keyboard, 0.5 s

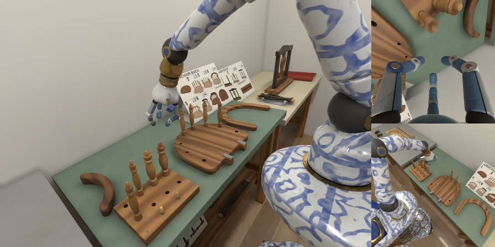R -121 303 611, -34 93 16, -90 -37 24, 40, tips 0 -28 147, 24 14 147, -24 14 147. Base. Camera 537, -4 47 88, 100 9 0

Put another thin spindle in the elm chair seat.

> a36 r1 s112 k4 q1 j1
